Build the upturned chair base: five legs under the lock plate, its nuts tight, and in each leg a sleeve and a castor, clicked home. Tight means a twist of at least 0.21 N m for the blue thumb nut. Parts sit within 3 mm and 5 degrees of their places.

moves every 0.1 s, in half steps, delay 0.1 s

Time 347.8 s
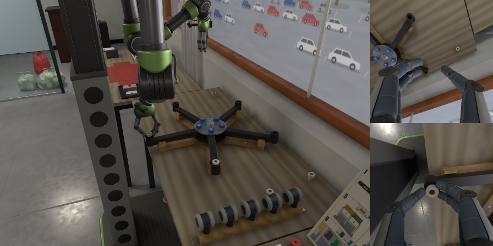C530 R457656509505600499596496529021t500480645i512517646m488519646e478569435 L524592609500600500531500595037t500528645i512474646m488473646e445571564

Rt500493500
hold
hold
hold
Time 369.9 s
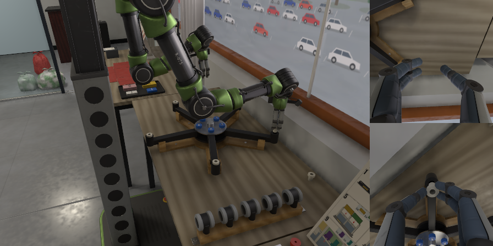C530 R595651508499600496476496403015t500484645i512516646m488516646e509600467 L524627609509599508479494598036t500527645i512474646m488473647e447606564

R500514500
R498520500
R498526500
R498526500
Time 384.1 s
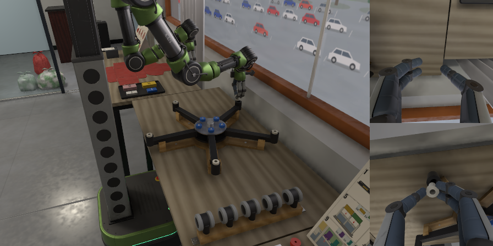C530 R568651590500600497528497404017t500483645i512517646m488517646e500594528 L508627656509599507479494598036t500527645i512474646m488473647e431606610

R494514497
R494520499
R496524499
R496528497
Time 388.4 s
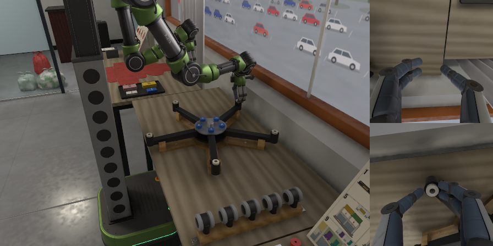C530 R570657589504600497528496404032t500474645i512523646m488523646e499594528 L508627656509599507479494598036t500527645i512474646m488473647e431606610

Rm500501500
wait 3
R498488500
R498470500
R496456487500502500500
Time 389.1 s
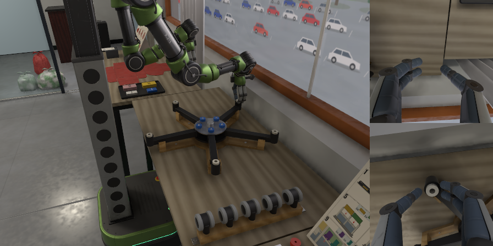C530 R570656589504600497528496404036t500473646i512525646m488527646e499594528 L508627656509599508479494598036t500527645i512474646m488473647e431606610

R491454468500506500500
R479462436500514500500
R468472402500522500500
R458482373502528500500
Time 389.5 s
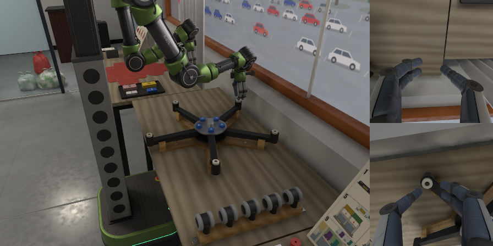C530 R568649585504600497524496403036t500473646i512525646m488527646e496597525 L508627656509599507479495598036t500527645i512474646m488473647e431606610

R453492356502532500500
R451498349502534500500
R452498347500534500500
R450498347500534500500
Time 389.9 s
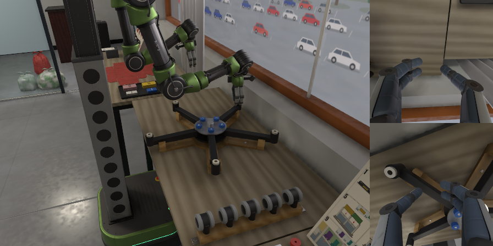C530 R561647561504600498506498400036t500473646i512525646m488527646e481604512 L508626656509599507479495598036t500527645i512474646m488473647e431606610

R450498347500536500500
R450498347500536500500
R450496347500536500500
R452496347500534502500
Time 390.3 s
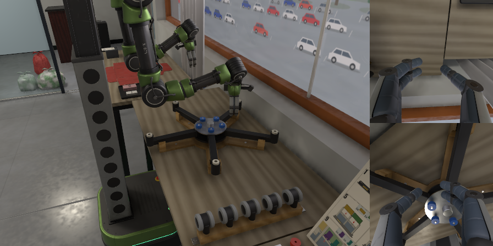C530 R553647534503600498485499401036t500473646i512526646m488527646e465606504 L508626656509599507479495598036t500527645i512474646m488473647e431606610

R452498347500534502500
R452500347500534500500
R452500347500534500500
R452502347500534500500
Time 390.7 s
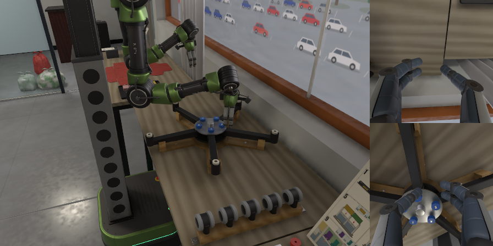C530 R545647508502600499465500406036t500473646i512526646m488527646e453606505 L508626656509599507479494598036t500527645i512474646m488473647e431606610

R450502347500534502500
R450504345498534502500
R452504345498534502500
R452504343498534502500
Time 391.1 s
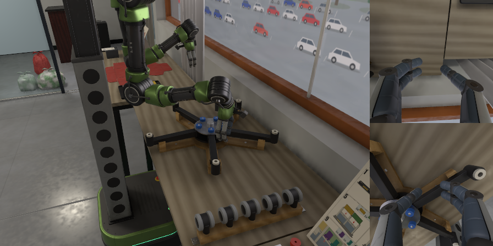C530 R537647482502600500447501415036t500473646i512526646m488527646e452606508 L508626656509599507479494598036t500527645i512474646m488473647e431606610

R452504343500534502500
R450504343500536502500
R452504343500536502500
R450504343498534502500
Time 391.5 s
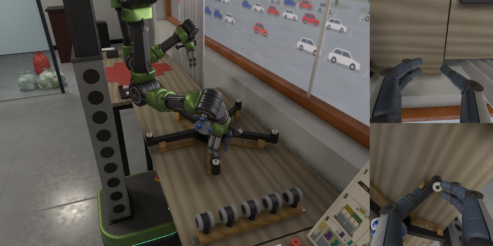C530 R529648455501600500430501428036t500473646i512526646m488527646e459606506 L508626656509599507479494598036t500527645i512474646m488473647e431606610

R450504343498534502500
R450504343498534502500
R450504343500534502500
R452504345500534502500
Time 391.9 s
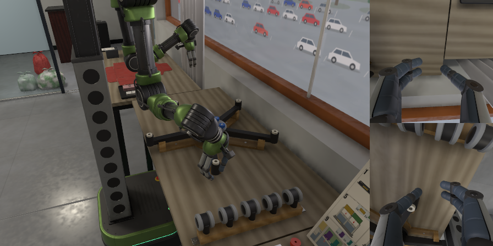C530 R521649428501600500417501444036t500473646i512526646m488527646e466606494 L508626656509599508479494598036t500527645i512474646m488473647e431606610

R453504352500532500500
R458502373498528500500
R466500402498522500500
R477500436498514502500
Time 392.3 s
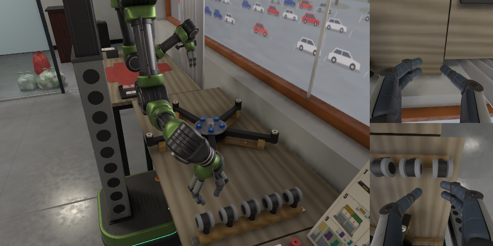C530 R513650403501600501408501461036t500473646i512526646m488527646e469602477 L508626655509599508479494598036t500527645i512474646m488473647e431606610

R489498468498508502500
hold
hold
hold
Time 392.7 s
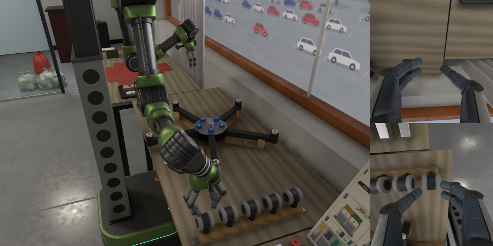C530 R510650394500600500405500468036t500473646i512526646m488527646e470600471 L508626655509599508479494598036t500527645i512474646m488473647e431606610

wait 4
R497498504
hold
hold
hold
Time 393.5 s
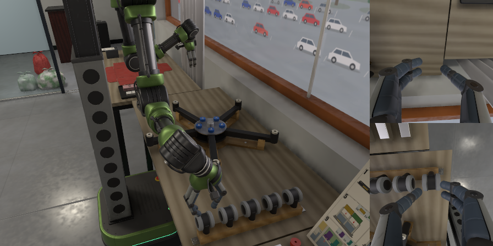C530 R510650395500600500405500468036t500473646i512526646m488527646e470600472 L508626655509599508479494598036t500527645i512474646m488473647e431606610

R496514501500502500500t500496500i500505500m500504500
R494534501500504498500t500489500i500511500m500510500
R494556501
R494568501500504500500m500507500
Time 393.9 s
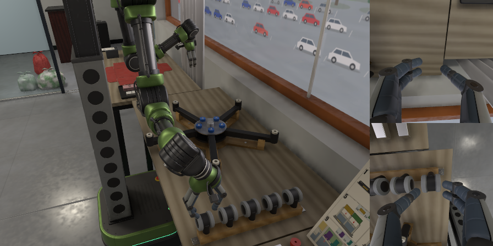C530 R510653395500600500405500469048t500467646i512532647m488532646e470600472 L508626655509599508479494598036t500527645i512474646m488473647e431606610

R496564501500502500500
R496550499i500502500
R498530500
hold
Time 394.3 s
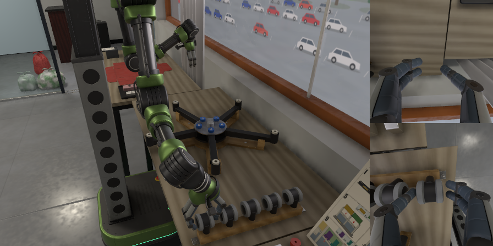C530 R510664394500600500405500470058t500462646i512536646m488536646e470600472 L508626655509599508479494598036t500527645i512474646m488473647e431606610

R498502502
hold
hold
Rt500505500i500495500m500495500
hold
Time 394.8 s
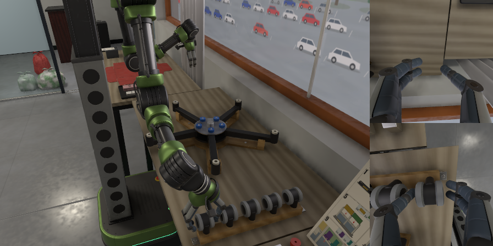C530 R510665394500600500405500470058t500462646i512537646m488536646e470600472 L508626655509599508479494598036t500527645i512474646m488473647e431606610

Rt500505500i500495500m500495500
Rt500505500i500495500m500495500
Rt500505500i500495500m500495500
Rt500500499i500495500m500495500
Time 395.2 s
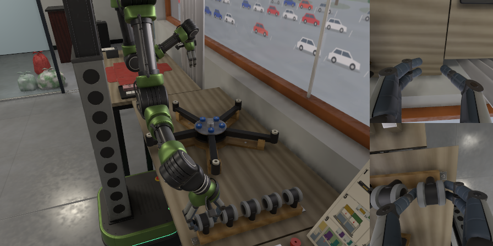C530 R510665395500600500405500470047t500467646i512531647m488531647e470600472 L508626655509599508479494598036t500527645i512474646m488473647e431606610

Rt500507498i500496499m500495499
Rt500522493i500485496m500485496
Rt500536486i500475492m500475492
Rt500538483i500471490m500471490
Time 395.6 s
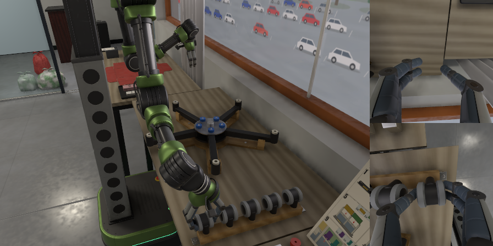C530 R510665394500600500405500470043t500469645i512529646m488529647e470600472 L508626655509599508479494598036t500527645i512474646m488473647e431606610

R498492502i500470489m500470489
R498480502
R498464502
R498448500
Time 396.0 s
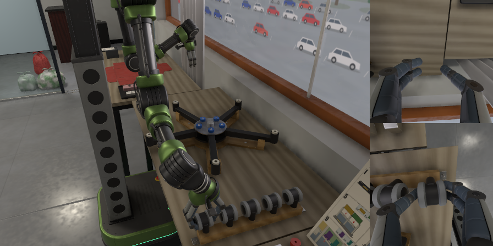C530 R510663394500600500405500470042t500471644i512529646m488529646e470600472 L508626655509599508479494598036t500527645i512474646m488473647e431606610

R498444502
R498450502
R498464502
hold
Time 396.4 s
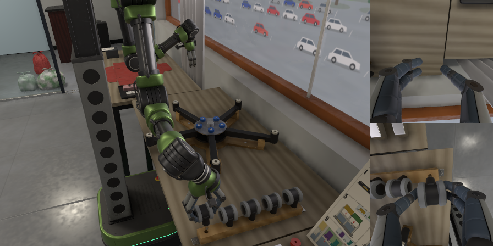C530 R510655395500600500405500470042t500471644i512529646m488529646e469600472 L508626655509599508479494598036t500527645i512474646m488473647e431606610

hold
hold
hold
R503490521
R507482546500498502500
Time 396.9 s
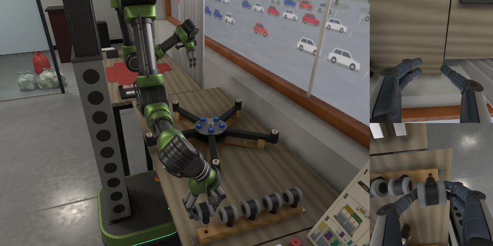C530 R510654394500600500405500470042t500471644i512529646m488529646e469600472 L508626655509599508479494598036t500527645i512474646m488473647e431606610

R518468584502496502500
R524456615501494504500
R531448636501494504500
R531446648503494505500
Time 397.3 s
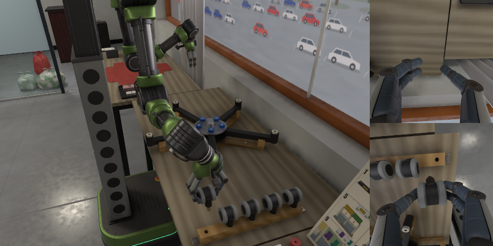C530 R513648409498600500405498468042t500471644i512529646m488529646e468603481 L508626655509599508479494598036t500527645i512474646m488473647e431606610

R532446650503494505500
R532448652503494505500
R534454653503494505500
R532462650503492505500
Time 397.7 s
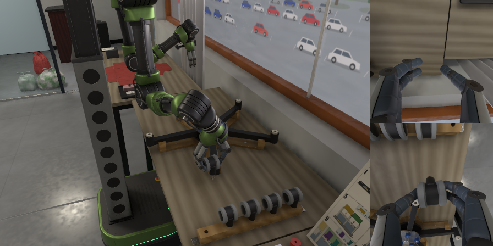C530 R519639435495600501407496464042t500471644i512529646m488529646e464606498 L508626656509599508479494598036t500527645i512474646m488473647e431606610

R529478634
R523498606504496503500t500535485
R512522567
R507536533
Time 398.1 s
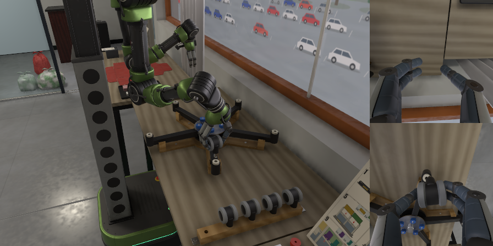C530 R524636457493600502408494461042t500471644i512529646m488529646e456606509 L508627656509599508479494598036t500527645i512474646m488473647e431606610

R500530512
R500516502
hold
hold
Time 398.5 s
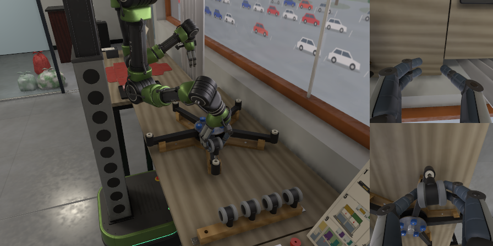C530 R524641460492600503408494461042t500471644i512529646m488529646e453606511 L508626656509599508479494598036t500527645i512474646m488473647e431606610

hold
R498498500500498500500
hold
R498500500
R498502498
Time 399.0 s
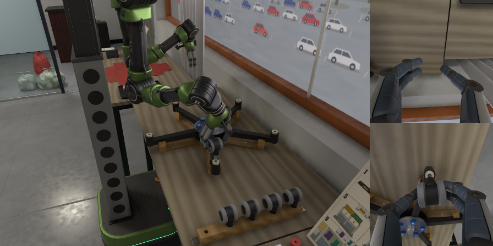C530 R524641460492600503408494460042t500471644i512529646m488529646e454606511 L508626656509599508479494598036t500527645i512474646m488473647e431606610

R498508498
R498516498
R498522500
R498524500
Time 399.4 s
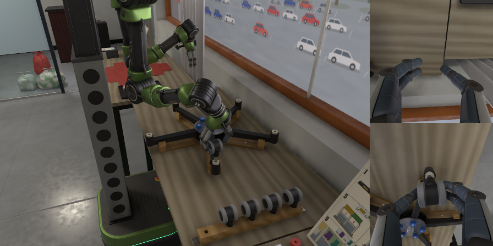C530 R524643459492600503408494460042t500471644i512529646m488529646e454606511 L508626656509599508479494598036t500527645i512474646m488473647e431606610

R498520502
Rm500469488
hold
R498500500
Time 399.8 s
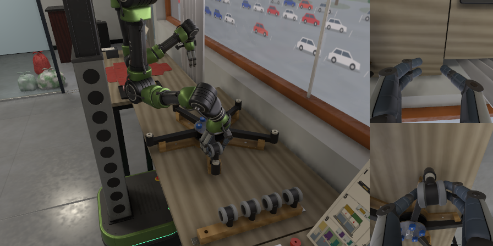C530 R524646460492600503408494460042t500471644i512529646m488529646e453605512 L508626656509599508479494598036t500527645i512474646m488473647e431606610

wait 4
R498498498
hold
hold
hold
R498508500
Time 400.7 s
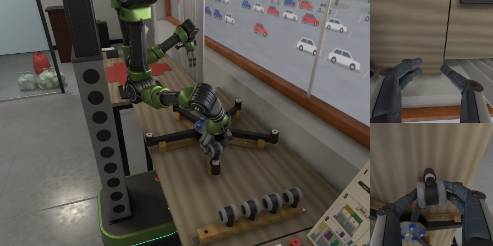C530 R524646459492600503408494460042t500471644i512529646m488529646e453605511 L508626656509599508479494598036t500527645i512474646m488473647e431606610

R498516500
R498524502
R498526502
R498528500
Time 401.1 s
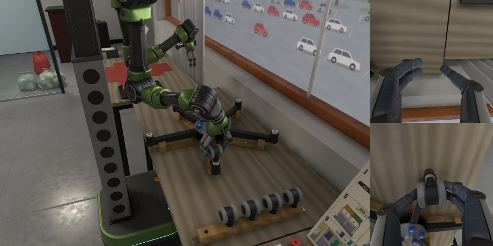C530 R524649459492600503408494460042t500471644i512529646m488529646e453605512 L508626656509599508479494598036t500527645i512474646m488473647e431606610

R498530500
R498532498t500536484m500470490
R498530498
hold
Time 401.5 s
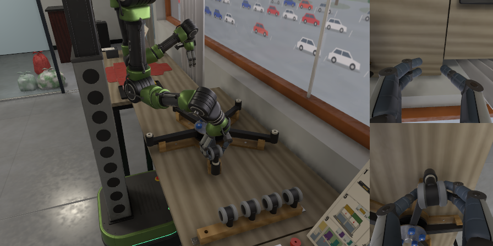C530 R524650460493600502408495460042t500471644i512530646m488530646e453605512 L508627656509599507479495598036t500527645i512474646m488473647e431606610

hold
R496518497
R496510497
R496500497
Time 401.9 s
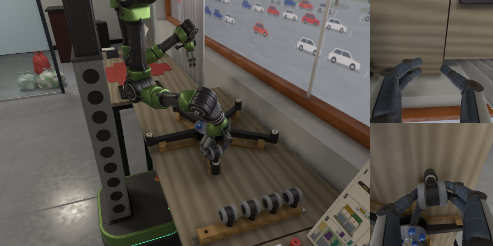C530 R525650460493600502408494460042t500472643i512530646m488530646e453605512 L508627656509599507479495598036t500527645i512474646m488473647e431606610

R496492497
R496492497
hold
hold
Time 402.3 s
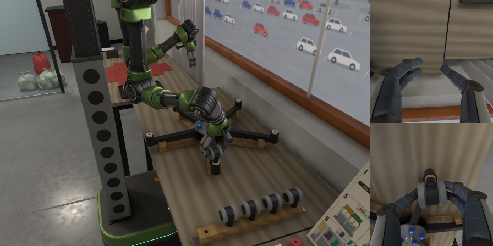C530 R525649460492600503408494460042t500471644i512530646m488530646e453606512 L508627656509599508479494598036t500527645i512474646m488473647e431606610

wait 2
Rt500528490i500477494m500477494
Rt500510498i500492499m500492499
Rt500499500i500501500m500501500
Rt500498500i500502500m500502500
Rt500498500i500503500m500503500
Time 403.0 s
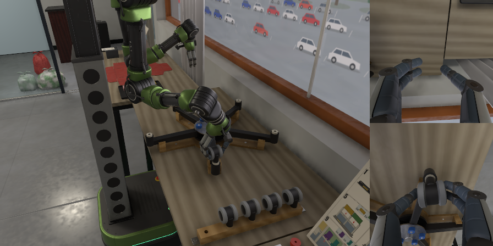C530 R524649460492600503408494460044t500469645i512530646m488530647e453605512 L508626656509599508479494598036t500527645i512474646m488473647e431606610

Rt500497500i500504500m500504500
Rt500495500i500504500m500505500
Rt500495501i500504500
hold
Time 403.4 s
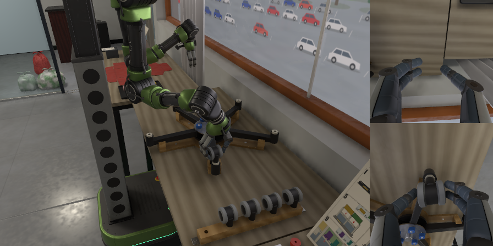C530 R524649459492600502408494460052t500465644i512534646m488534647e453605512 L508626656509599508479494598036t500527645i512474646m488473647e431606610

hold
R498496500
R498482500
R498460500
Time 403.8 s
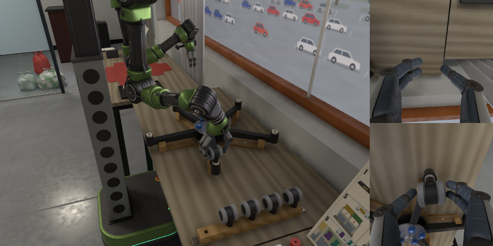C530 R524648459492600502408494460058t500462645i512536646m488537647e453605512 L508626656509599508479494598036t500527645i512474646m488473647e431606610

R499434496
R500416488
R501424466500502498500
R503446440500504498500
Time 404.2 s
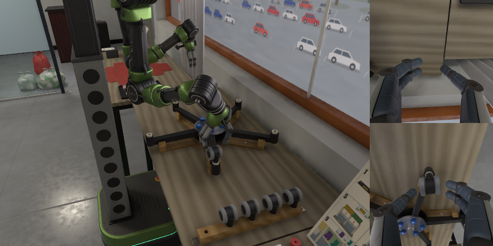C530 R524637458493600502408494460058t500462645i512537646m488537647e455606510 L508626656509599508479494598036t500527645i512474646m488473647e431606610

R504480408498506498500
R505506382499506496500
R506526365499506496500
R506540361497506495500
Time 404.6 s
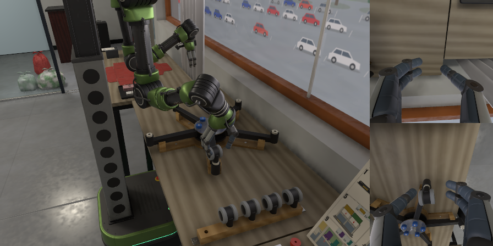C530 R526634442495600502407496463058t500462645i512537646m488537647e463606501 L508626656509599508479494598036t500527645i512474646m488473647e431606610

R504548361497508495500
R504552363497508495500
R505552367497506493500
R506550378497506495500
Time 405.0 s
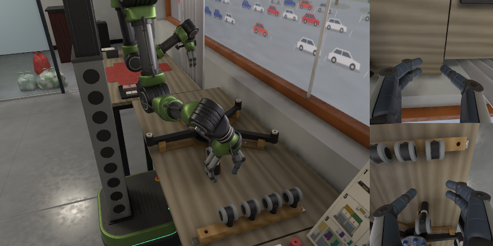C530 R527643418497600502405498467058t500462645i512537646m488537647e470604487 L508626655509599508479494598036t500527645i512474646m488473647e431606610

R504542404497504495500
R502530430496504497500
R500516462496502497500
hold
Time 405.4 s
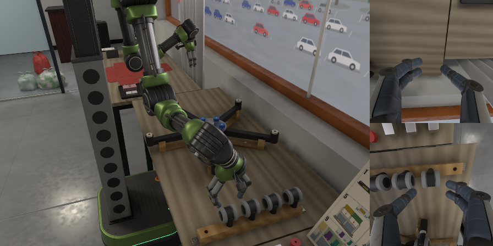C530 R528650401499600501405500470058t500462645i512537646m488537647e475600474 L508626655509599508479494598036t500527645i512474646m488473647e431606610

hold
hold
hold
hold
hold
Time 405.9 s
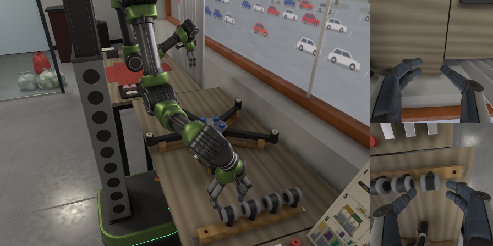C530 R528650400500600500405500470058t500462645i512537646m488537647e475600473 L508626655509599508479494598036t500527645i512474646m488473647e431606610

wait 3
R497514504
R497532504
R497554504
R497566504
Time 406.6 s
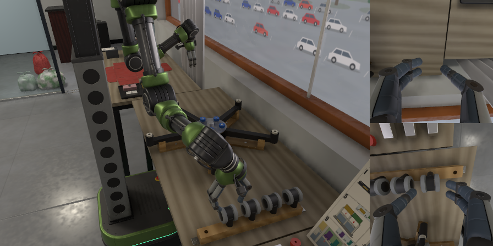C530 R528653400500600500405500470058t500462645i512537646m488537647e475600473 L508626655509599508479494598036t500527645i512474646m488473647e431606610

R497562504
R498548502
R498528502
hold
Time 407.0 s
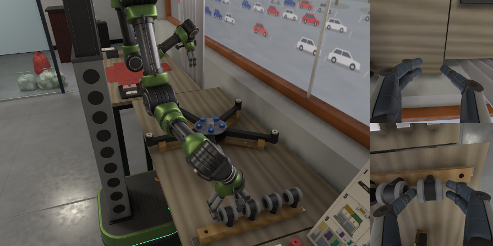C530 R528663401500600500405500470058t500462645i512537646m488537647e475600473 L508626655509599508479494598036t500527645i512474646m488473647e431606610

hold
hold
hold
hold
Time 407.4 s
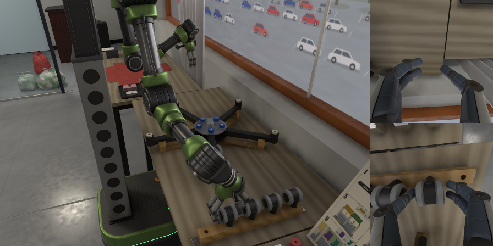C530 R528665401500600500405500470058t500462645i512537646m488537647e475600473 L508626655509599508479494598036t500527645i512474646m488473647e431606610

Rt500504500i500496500m500496500
Rt500505500i500495500m500495500
Rt500505500m500495500
Rt500505500i500495500m500495500
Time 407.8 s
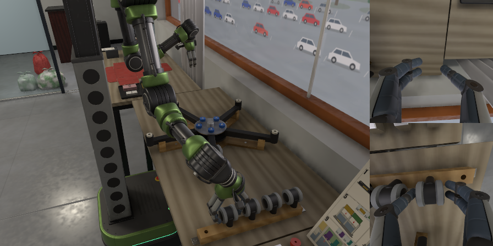C530 R528665401500600500405500470053t500464646i512534646m488534647e475600473 L508626655509599508479494598036t500527645i512474646m488473647e431606610

Rt500505500i500495500m500495500
Rt500505500i500495500m500495500
Rt500507498i500496499m500495499
Rt500521493i500485496m500484496
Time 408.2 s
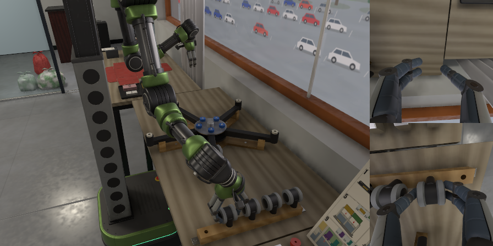C530 R528665401500600500405500470045t500468646i512530647m488530647e475600473 L508626655509599508479494598036t500527645i512474646m488473647e431606610

Rt500534485i500474491m500474491
Rt500536483i500470489m500470489
R496496499t500536484i500469489m500468488
R496486499t500535485
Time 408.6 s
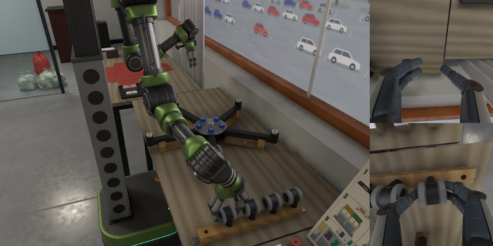C530 R529665401500600500405500470042t500472644i512530646m488530647e475600473 L508626655509599508479494598036t500527645i512474646m488473647e431606610

R496474499
R498456502
R498444502
R498446502
